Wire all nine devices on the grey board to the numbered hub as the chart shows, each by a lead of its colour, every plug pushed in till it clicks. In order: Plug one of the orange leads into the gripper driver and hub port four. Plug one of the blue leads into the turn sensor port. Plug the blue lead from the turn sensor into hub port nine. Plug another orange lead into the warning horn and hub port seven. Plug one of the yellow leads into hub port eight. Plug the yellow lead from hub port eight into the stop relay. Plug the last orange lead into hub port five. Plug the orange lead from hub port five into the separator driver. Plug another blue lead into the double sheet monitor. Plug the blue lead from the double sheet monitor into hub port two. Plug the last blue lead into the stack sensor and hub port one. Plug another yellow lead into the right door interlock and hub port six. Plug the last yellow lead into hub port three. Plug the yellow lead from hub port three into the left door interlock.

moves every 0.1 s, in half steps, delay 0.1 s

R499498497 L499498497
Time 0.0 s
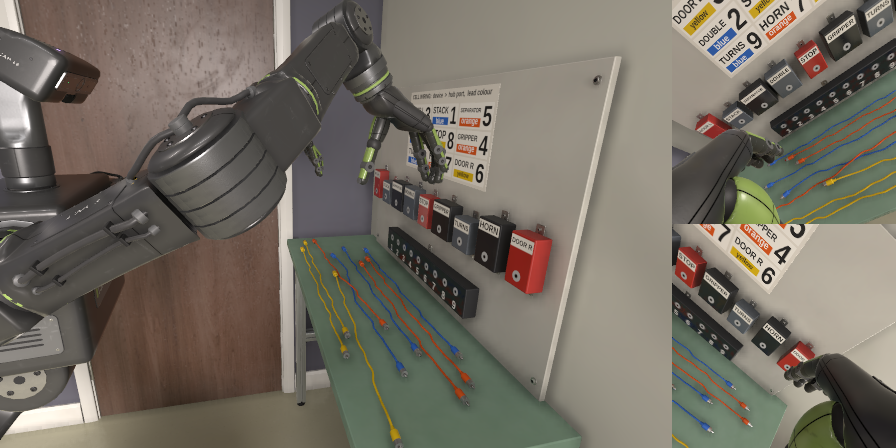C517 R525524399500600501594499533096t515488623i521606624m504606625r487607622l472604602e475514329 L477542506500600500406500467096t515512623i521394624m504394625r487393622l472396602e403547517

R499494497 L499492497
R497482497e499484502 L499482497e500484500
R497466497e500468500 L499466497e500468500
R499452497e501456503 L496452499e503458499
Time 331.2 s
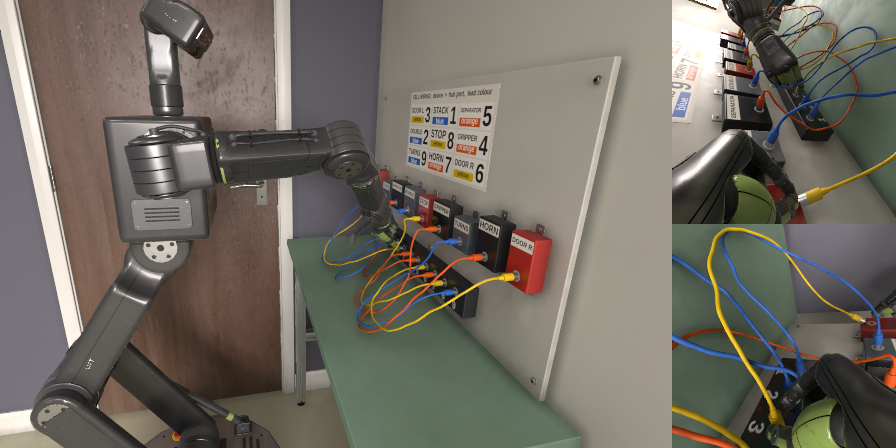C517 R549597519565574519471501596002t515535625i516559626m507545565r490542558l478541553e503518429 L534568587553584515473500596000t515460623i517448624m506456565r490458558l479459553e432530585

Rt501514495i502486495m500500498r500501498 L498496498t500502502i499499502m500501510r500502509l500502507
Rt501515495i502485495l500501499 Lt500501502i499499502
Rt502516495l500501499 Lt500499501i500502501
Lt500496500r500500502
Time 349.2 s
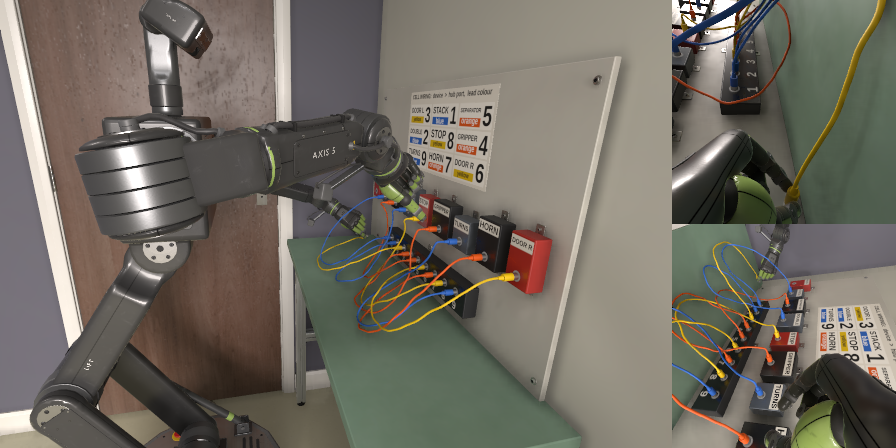C517 R539542416569571513492490599012t515528624i515565625m506544574r490540566l478539560e458517333 L528615593567570526456509589003t514467624i516442625m507456567r490459560l478460554e421557582

L483424484505514503500
L485422484506514501500
L487422485506514501500
L491420486505516503500
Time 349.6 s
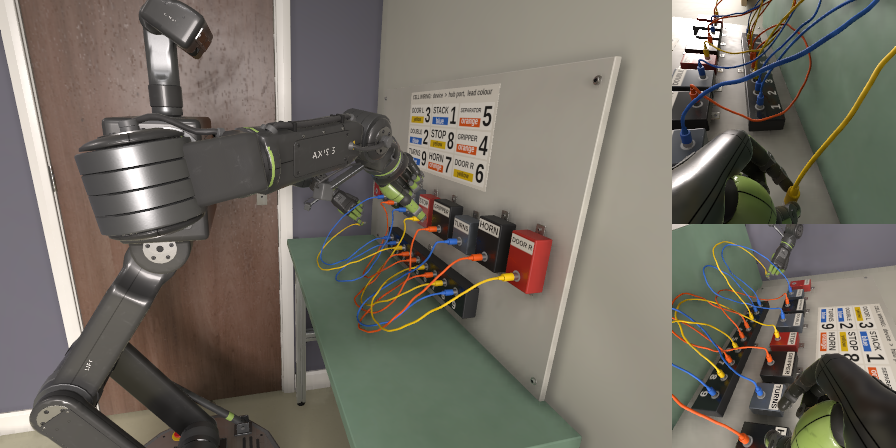C517 R539542416569571513492490599012t515528624i515565625m506544574r490540566l478539560e458517333 L525600590568570522464505593003t514467624i516442625m507456567r490459560l478460554e415547587

L493420486503516503500
L497422487504512501500
L500422490504510501500e507468506
L508430493
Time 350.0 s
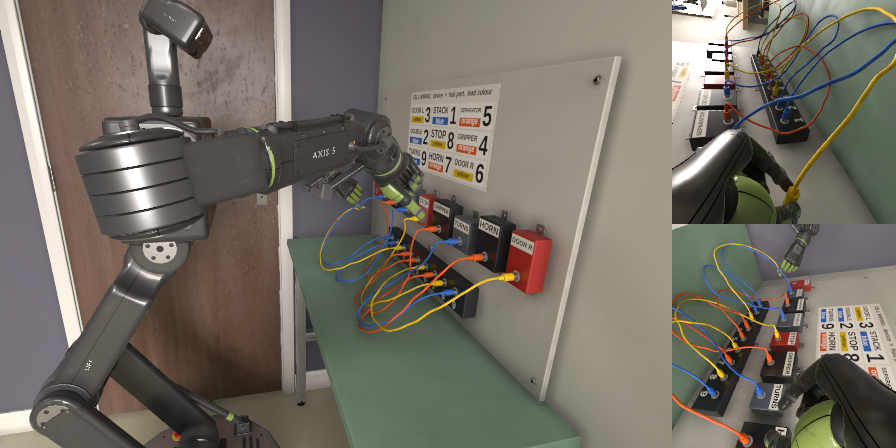C517 R539542416569571513492490599012t515528624i515565625m506544574r490540566l478539560e458517333 L524583587569570518474501597003t514467624i516442625m507456567r490459560l478460554e414540589

L515442495
L519456496
L516468500
L508482500
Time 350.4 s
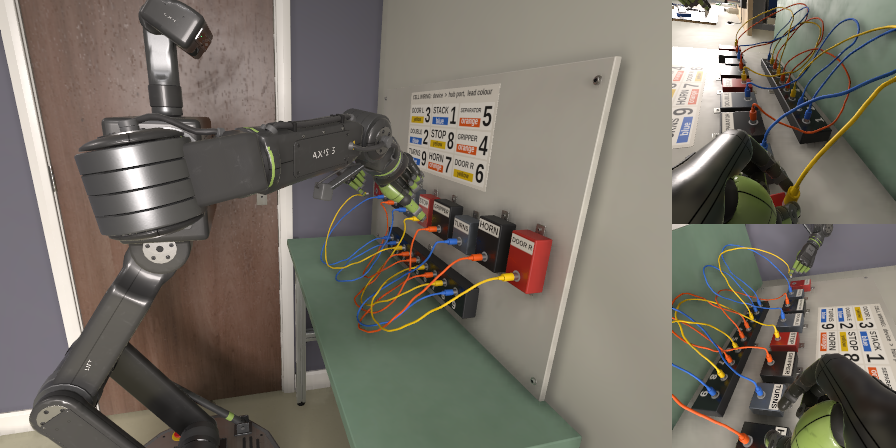C517 R539542416569571513492490599012t515528624i515565625m506544574r490540566l478539560e458517333 L527571586569570516477500597003t514467624i516442625m507456567r490459560l478460554e417536589

hold
hold
hold
hold
hold
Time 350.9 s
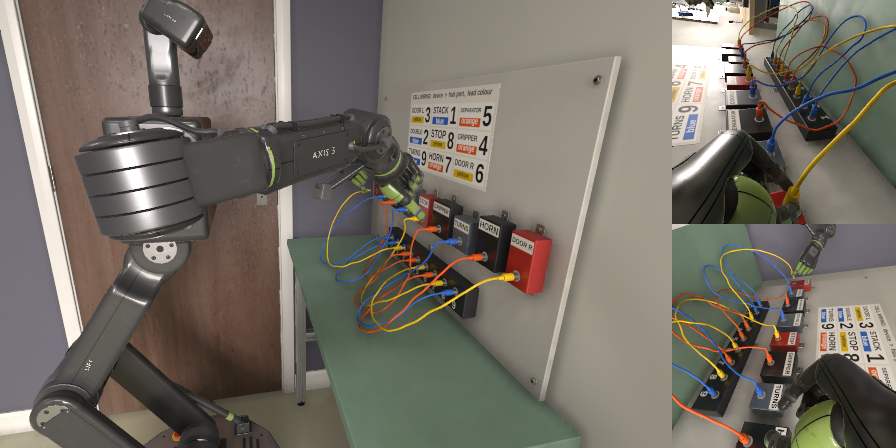C517 R539542416569571513492490599012t515528624i515565625m506544574r490540566l478539560e458517333 L528569586569570516477500597003t514467624i516442625m507456567r490459560l478460554e419536589

hold
hold
L506498499498502508500
L516496501497504516500
L520494502497502514500
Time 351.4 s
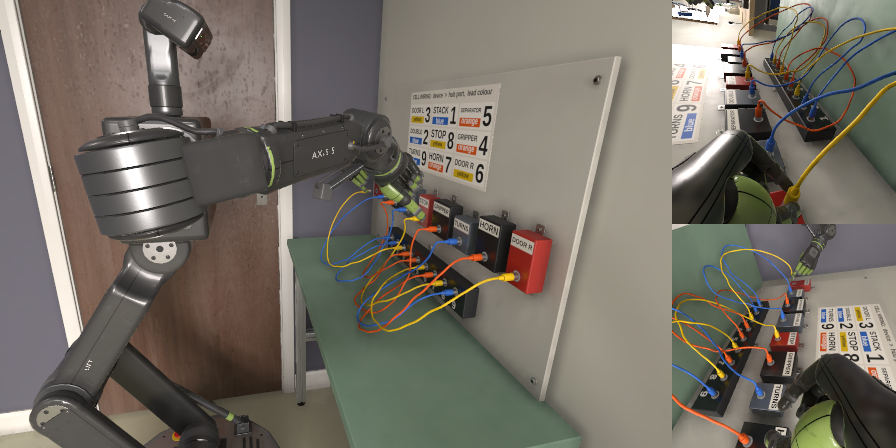C517 R539542416569571513492490599012t515528624i515565625m506544574r490540566l478539560e458517333 L529569586567573515478500597003t514467624i516442625m507456567r490459560l478460554e420536589

L516496501498500510500
L510496500
L506496501502500502500
L504496501499500504500t501498500i500502500
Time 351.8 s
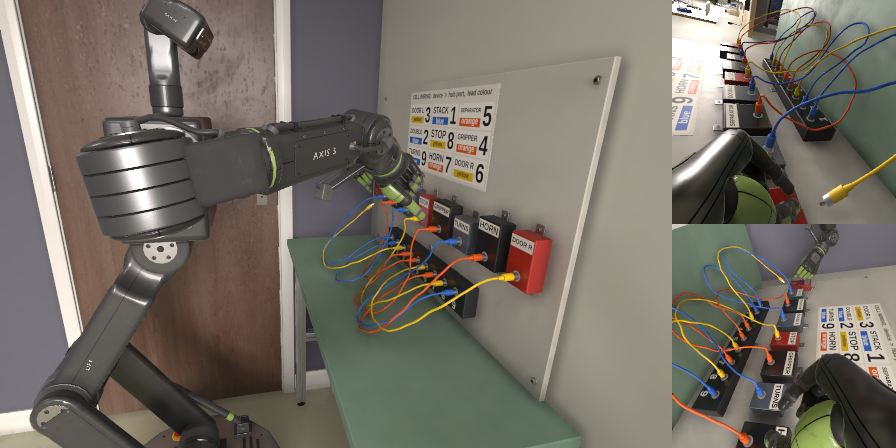C517 R539542416569571513492490599012t515528624i515565625m506544574r490540566l478539560e458517333 L533569586562577514478500598000t515464623i517445625m507456567r490459560l478460554e428535586

L504496501498500508500t500499501i499501501m499501507r500501506l501501505
L504496501497500514500t500499501
L504494501497500516500t500498501i500503501
L502496498497500512500t500496500
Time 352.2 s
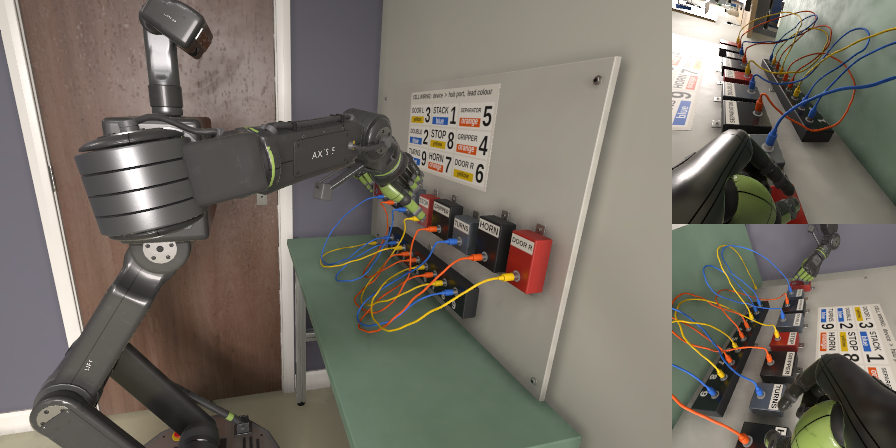C517 R539542416569571513492490599012t515528624i515565625m506544574r490540566l478539560e458517333 L534569587556582512478500598000t515463624i516446626m506457573r490460565l479461559e433534585

L498496498499500504500t500495500
L496498499t500498499i500502499
Lt501494498i501508498m500500499r500500499l500500499
Lt501496498i501506498m500500497r500500497l500500497
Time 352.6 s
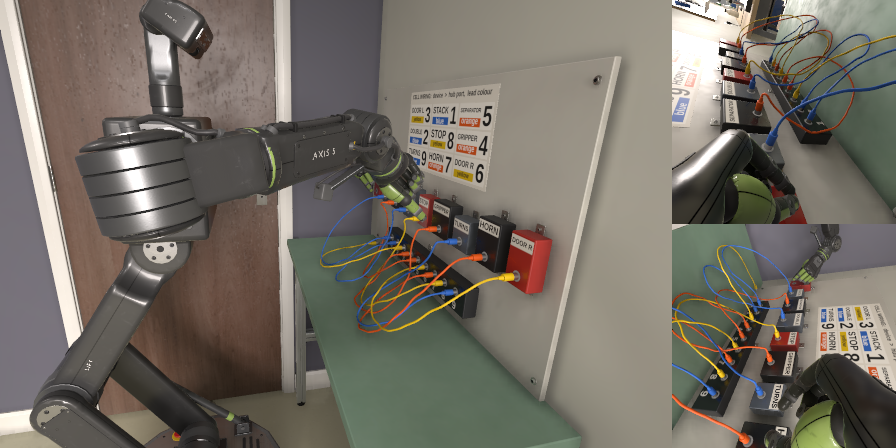C517 R539542416569571513492490599012t515528624i515565625m506544574r490540566l478539560e458517333 L534569587553584512478500598000t515460624i517448625m506457574r490460566l479461559e436533584

Lr500500498l500500498
L491496496t500499499i500501499
L483492494t500506500i499492501m500500501r500500501l500500501
L482492496t500512500i498483501m500500503r500500502l500500502
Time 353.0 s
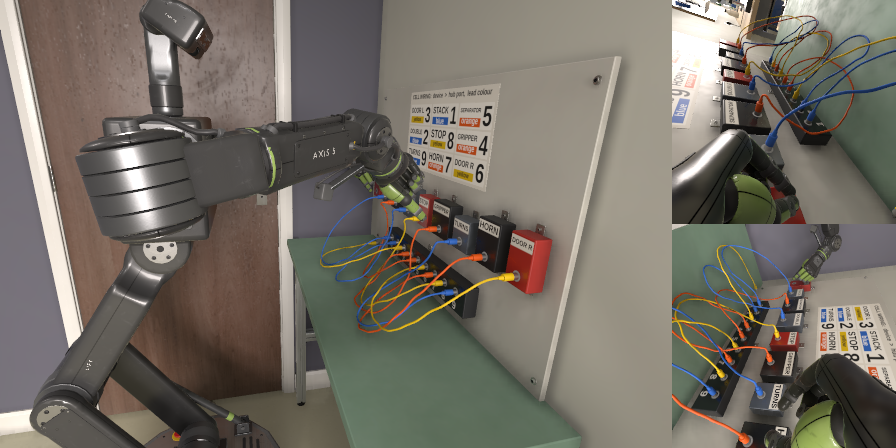C517 R539542416569571513492490599012t515528624i515565625m506544574r490540566l478539560e458517333 L533569586553584512478500598000t515461624i517449625m506457571r490460564l479461557e435533584

Lt500512500i498485500m500500502
Lt500508500m500500502
hold
Li500499500
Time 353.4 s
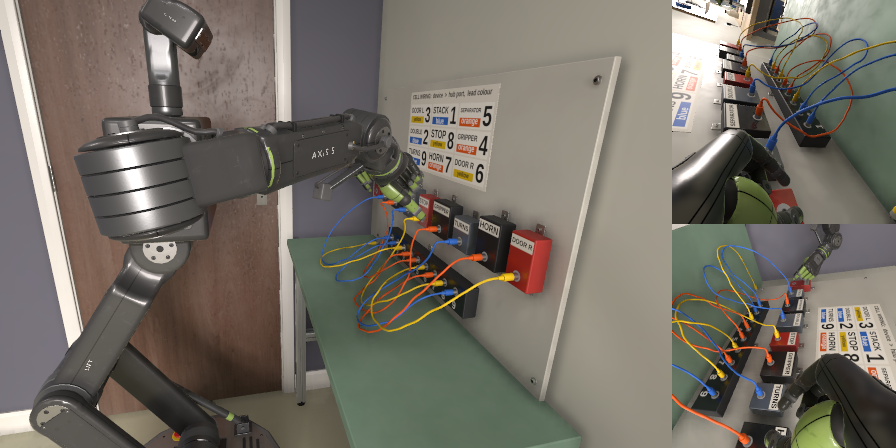C517 R539542416569571513492490599012t515528624i515565625m506544574r490540566l478539560e458517333 L532568586553584512478500598013t515473624i515433625m506457574r490460566l479461559e433533585

hold
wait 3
L484516499t500499500i500501500
L471540500500498498500t501495499i501506499m500500498r500500499l500500499
L468568505500492492500t500499500i500502500m500500499r499500500l500500501
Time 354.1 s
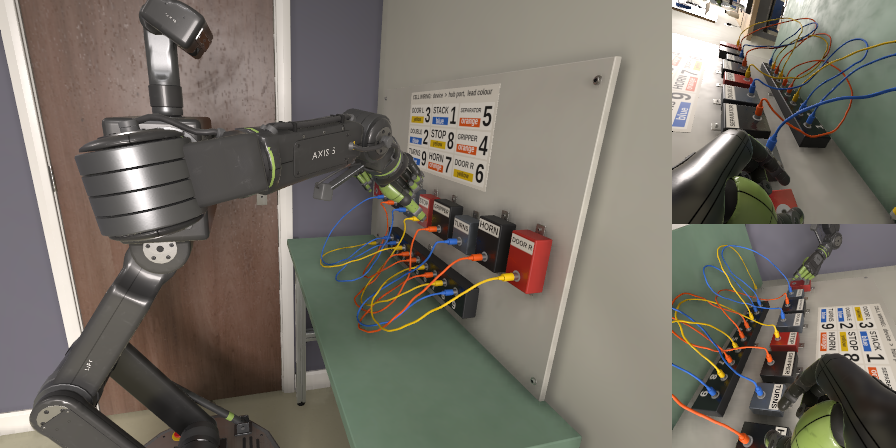C517 R539542416569571513492490599012t515528624i515565625m506544574r490540566l478539560e458517333 L531569586553584512478500598013t515473624i515433625m506457575r490460566l479461559e431533585

L472584508497486485500t500495499i500505499m500500498r500500499l500500499
L483596511498484481500t500501500i499500500m500500501r500500501l500500501
L499598514498484481500t500496500i500505499m500500499r500500499l501500499e474542496
L513600517498484481500t500502501i500497501m500499502r500500501l501500501e494546489
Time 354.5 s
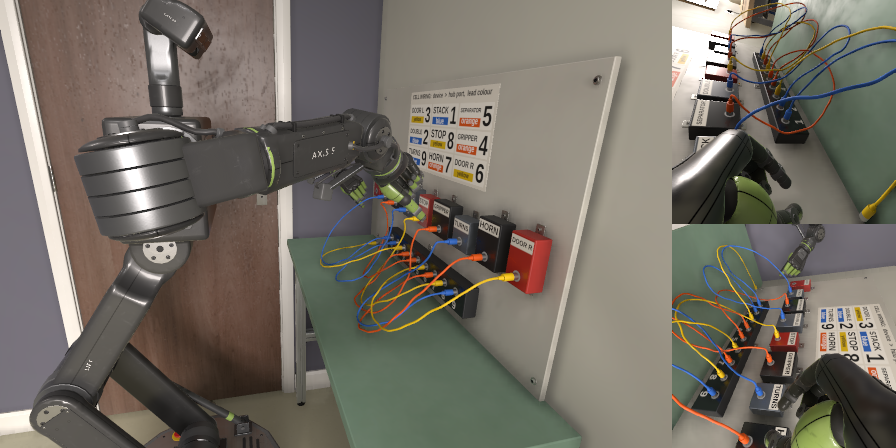C517 R539542416569571513492490599012t515528624i515565625m506544574r490540566l478539560e458517333 L526586588559579516470504595007t515469623i515438625m506457573r490460565l478461559e420541588

L520598519500484482500
L531586517499488485500l500500501
L538570514500492492500
L537550510501496496500
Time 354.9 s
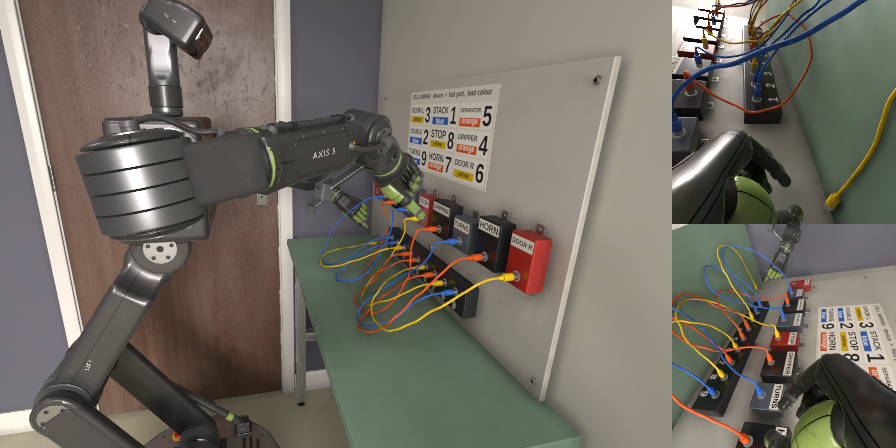C517 R539542416569571513492490599012t515528624i515565625m506544574r490540566l478539560e458517333 L530607592566572522461509591010t515471624i516435626m506456575r490460566l479461560e422553584

L527532506
L514512501
hold
L498496500
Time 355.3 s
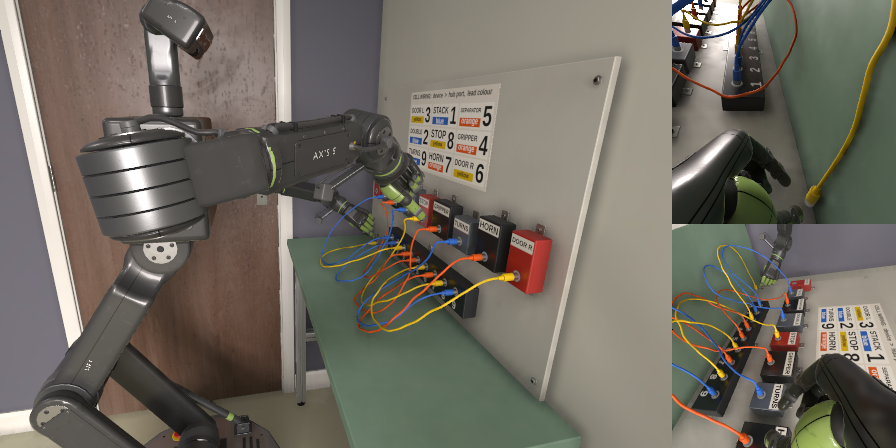C517 R539542416569571513492490599012t515528624i515565625m506544574r490540566l478539560e458517333 L536616593567571523459510591011t515471624i516435626m506456575r490460566l479461560e432558578

hold
L500498500
L502504500
L506512501
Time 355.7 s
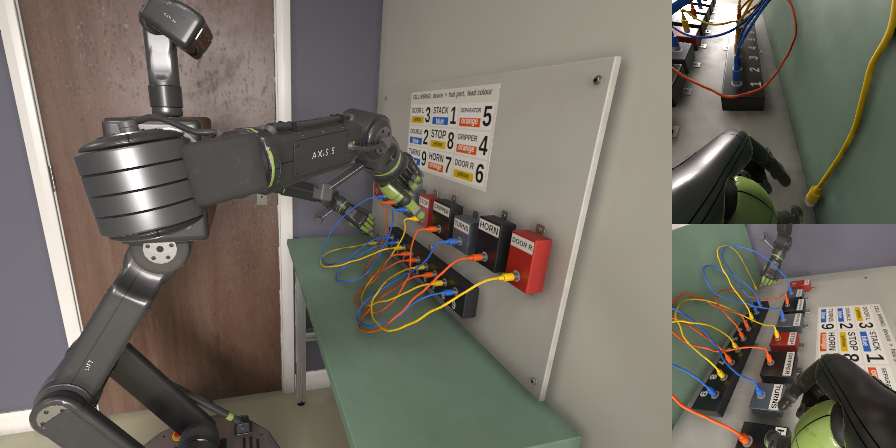C517 R539542416569571513492490599012t515528624i515565625m506544574r490540566l478539560e458517333 L536616593567571523459509591011t515471624i516435626m506456575r490460566l479461560e432558578

L508518502
L508522502
L504524501
L502520500
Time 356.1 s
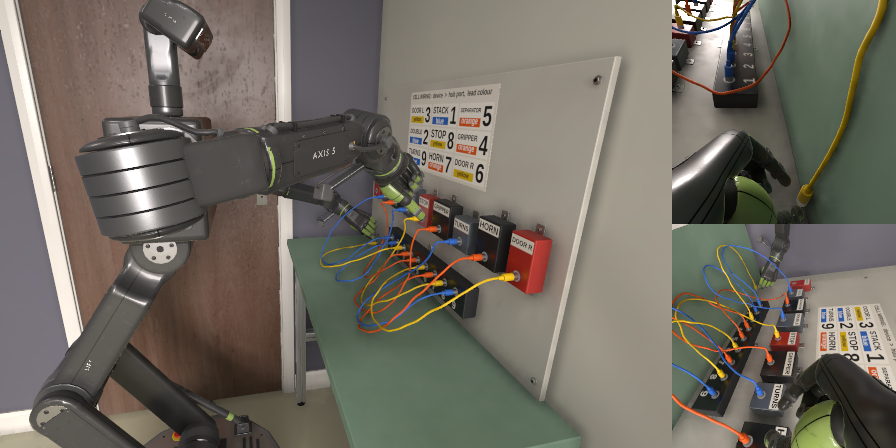C517 R539542416569571513492490599012t515528624i515565625m506544574r490540566l478539560e458517333 L538620594567571523459509591011t515471624i516435626m506456575r490460566l479461560e436560574

L500514500
L498508500500500498500
hold
L496502499
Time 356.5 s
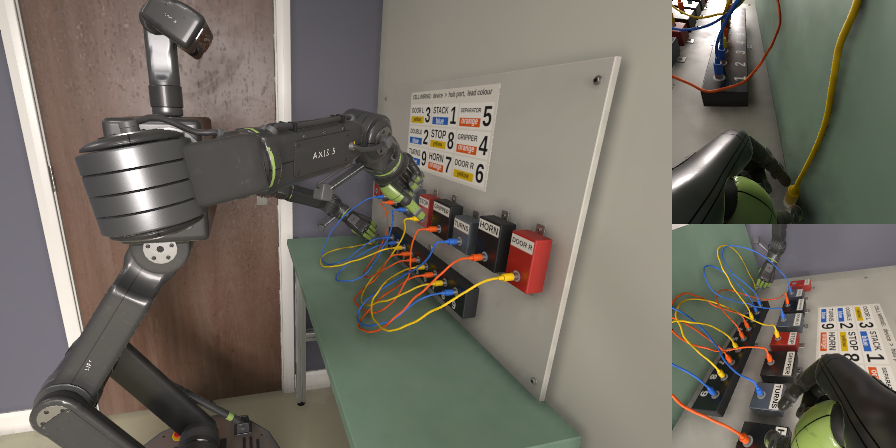C517 R539542416569571513492490599012t515528624i515565625m506544574r490540566l478539560e458517333 L539623594567570523459510591011t514471624i516435626m506456575r490460566l479461560e439561572

hold
hold
Lt502495501i500506500
Lt501495500
Lt501494500i500506500
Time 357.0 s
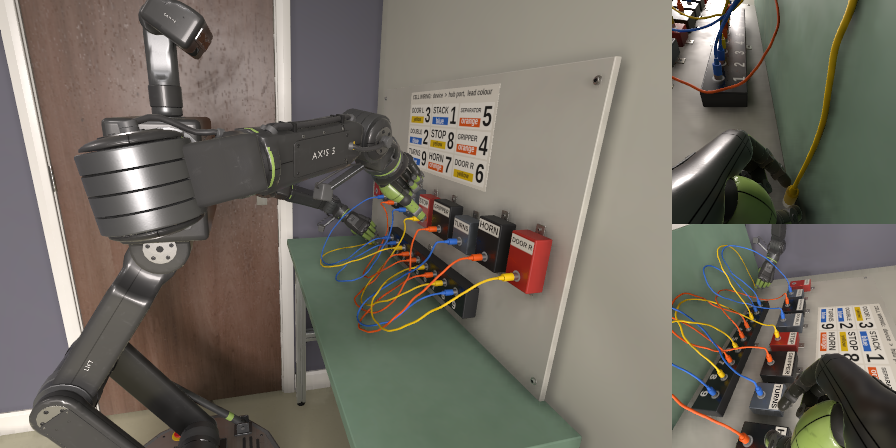C517 R539542416569571513492490599012t515528624i515565625m506544574r490540566l478539560e458517333 L539623594568570523459509591008t513470625i516437626m506456575r490460566l479461560e439562572

Lt502493500i501506500
Li501506500
Lt503496499i501505498m500500499
Lt503492497i501509496m500500497r500500498l500500498
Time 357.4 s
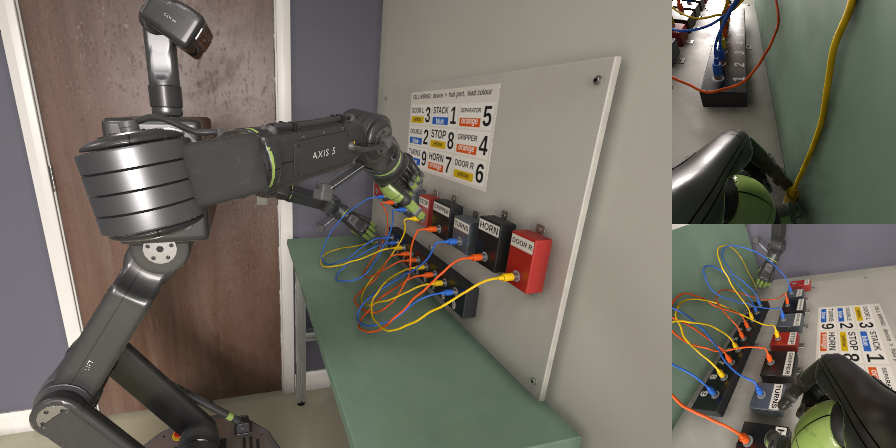C517 R539542416569571513492490599012t515528624i515565625m506544574r490540566l478539560e458517333 L539623594568570523459509591002t513466625i516441627m506456575r490460566l479461560e439562572

Lt503487495i502514494r500500497
Li502513495m500500497l501500497
Lt503485495m500500497r500500497
Lt503487496i502512496m500500497r500500497l501499497
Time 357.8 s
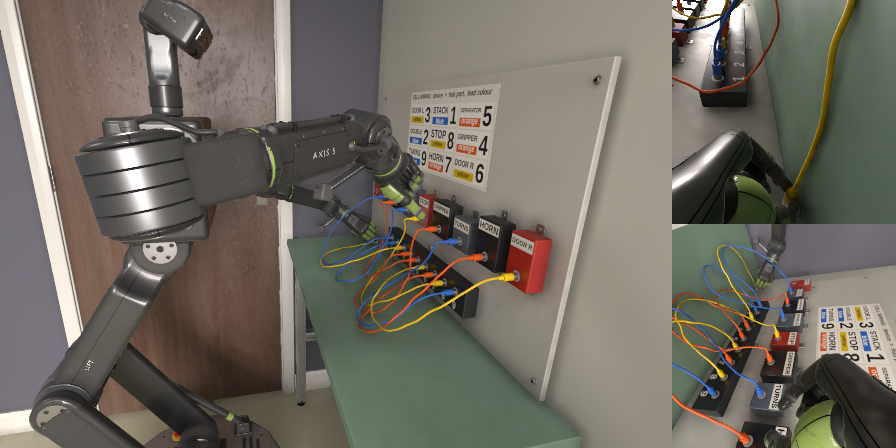C517 R539542416569571513492490599012t515528624i515565625m506544574r490540566l478539560e458517333 L539624594568570523459509591002t513466624i516443625m506456571r490460563l479461557e439562571

Lt504489497i502510497m500500497r500500497
Lt503493498i501507498m500500497r500500497l500500498
Lm500500497l500500498
L496496499t503491498i501509498m500500497r500499498
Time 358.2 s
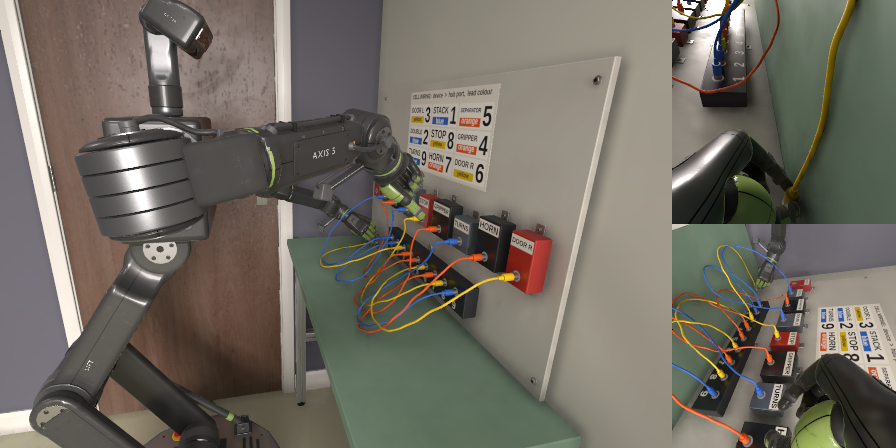C517 R539542416569571513492490599012t515528624i515565625m506544574r490540566l478539560e458517333 L539624594568570523459509591002t513466624i516442626m506456568r490460560l479460554e439562571

L494490499t503492498i501507498m500500497l500499498
L492484498t503493498i501506498m500500499l500499499
L486478497t502493498r499499499l500499500
L479470493500500500500r499499500
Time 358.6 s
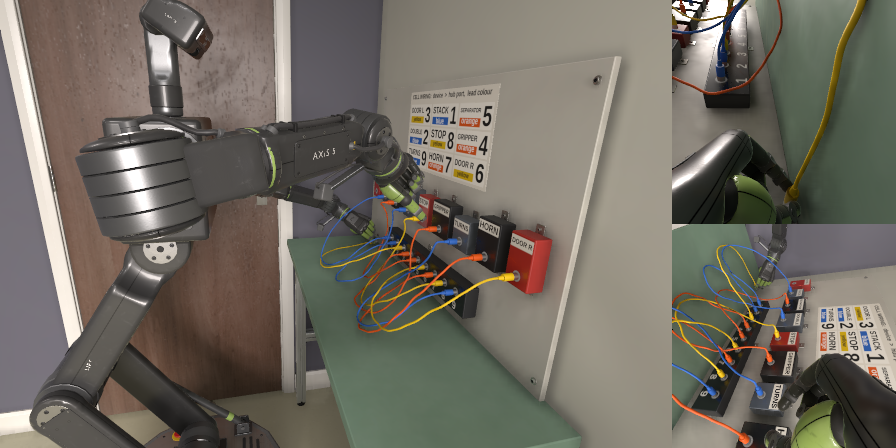C517 R539542416569571513492490599012t515528624i515565625m506544574r490540566l478539560e458517333 L538622594568570523459510591002t514466624i516442626m506455565r490459558l479459552e437561573

L472460490500502502500t501493498i501507498e453476535
L466450486502506502500e451464538
L462438486501508504500
L463430484503510507500
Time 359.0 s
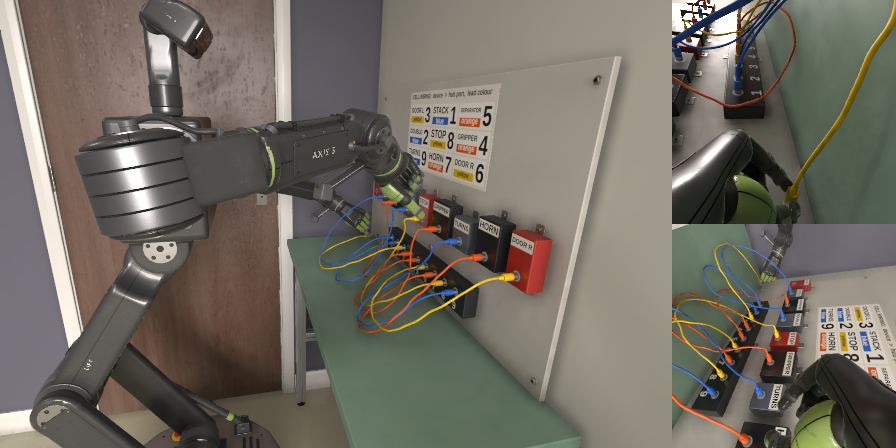C517 R539542416569571513492490599012t515528624i515565625m506544574r490540566l478539560e458517333 L532613592567571522461508592002t514466624i516442626m506455565r490458558l478459553e427557580

L468424485502512509500m500500501
L477420485502512509500
L485418486502512509500t500492498i501508497
L486418489503512507500t500493499i501507498
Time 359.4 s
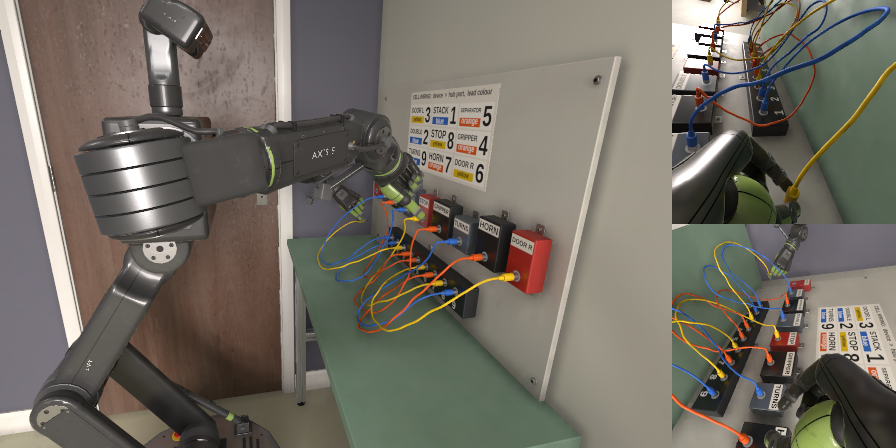C517 R539542416569571513492490599012t515528624i515565625m506544574r490540566l478539560e458517333 L526597588564574518469504595002t514466624i516442626m506455566r490458558l478459553e419547587

L490416490503512507500t500493498i501508497e504462509
L496416489503510507500t501493498i501507498e511462506
L506422491503508505500
L515434495
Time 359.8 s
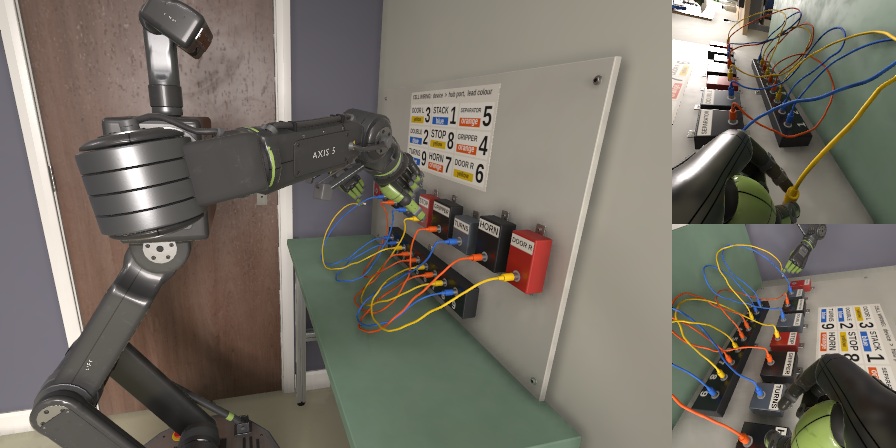C517 R539542416569571513492490599012t515528624i515565625m506544574r490540566l478539560e458517333 L525579586562577515476501597002t513466624i516442626m506455566r490458558l478459553e419539589

L521446498
L518462500
L512476501
L506486501500500500500
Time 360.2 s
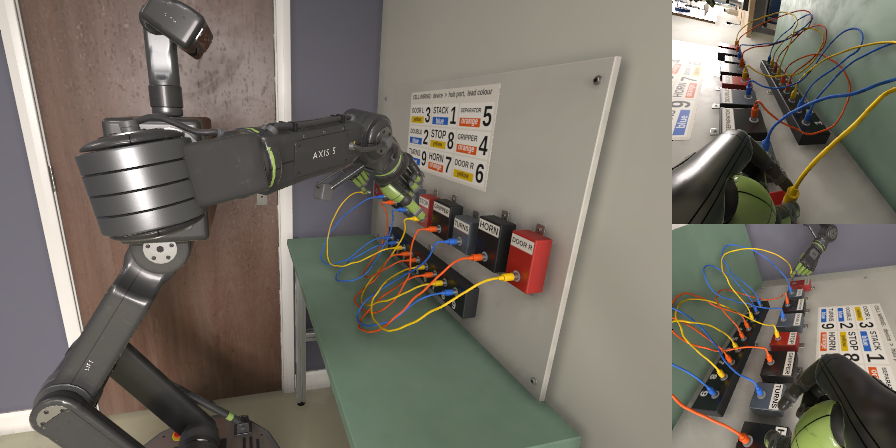C517 R539542416569571513492490599012t515528624i515565625m506544574r490540566l478539560e458517333 L529570586562577514477500597002t513466624i516442626m506455566r490458558l478459553e424536588

L500494500
hold
hold
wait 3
L502498500
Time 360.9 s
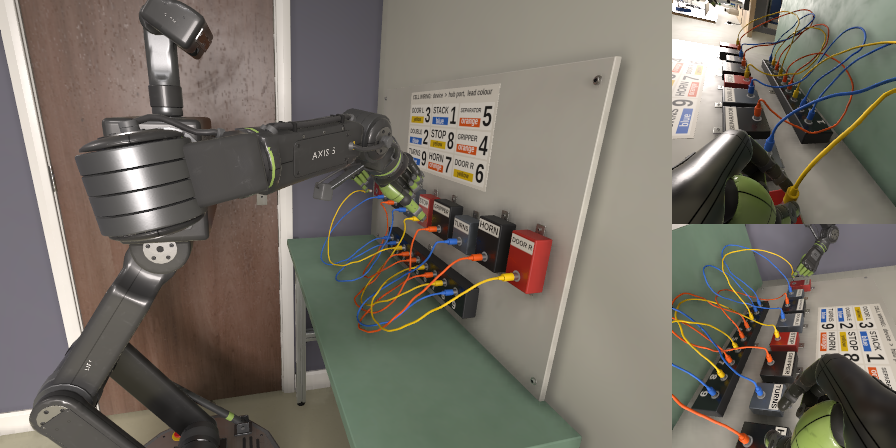C517 R539542416569571513492490599012t515528624i515565625m506544574r490540566l478539560e458517333 L530569586562577514477500597002t513466624i516442626m506455566r490458558l478459553e425535588

L508498502
L510496500
L510496502
L506496501
